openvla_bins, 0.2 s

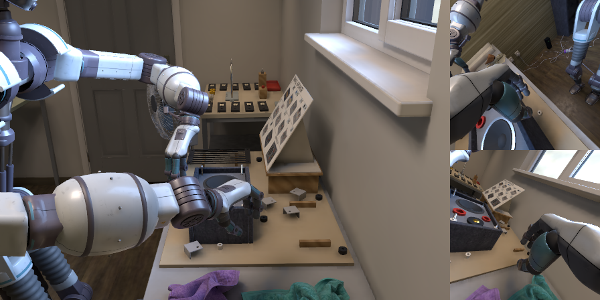R 48 175 1062, 34 69 63, 59 -68 43, 40, tips 21 27 153, 33 88 155, 9 88 155. L -147 88 1400, 5 91 41, 29 -41 86, 30, tips 21 -33 154, 34 -83 155, 9 -83 155. Base. Camera 1588, -3 -93 -37

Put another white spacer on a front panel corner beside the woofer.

128 128 128 128 128 128 86 128 128 128 128 128 128 128 128 128 131 151 141 121 137 133 64 128 128 128 128 128 128 128 128 128 128 128 128
